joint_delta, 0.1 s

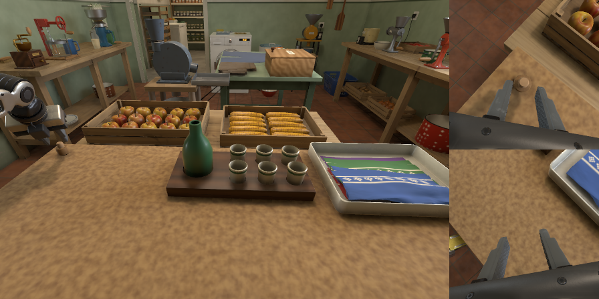R joints 92 78 -72 117 113 -86 -31, 376 -265 934, 12 40 -91, 95 -30 0, 46. L joints 78 70 -72 59 67 -65 30, 530 647 844, 41 34 -85, 64 -77 0, 35. Torso joints 271. Base. Head 15 33. Camera 126 23 1164, 81 22 -54, 26 -97 0

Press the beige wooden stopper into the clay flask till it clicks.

L491479501459504519481500 B500500500
